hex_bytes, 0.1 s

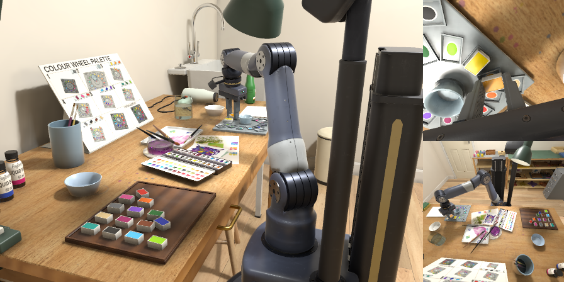R 83 366 1428, 4 99 15, -65 -9 76, 29. Base. Camera 402, 0 32 95, 100 1 0

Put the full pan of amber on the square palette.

80F7F38048178187FFD17800800800
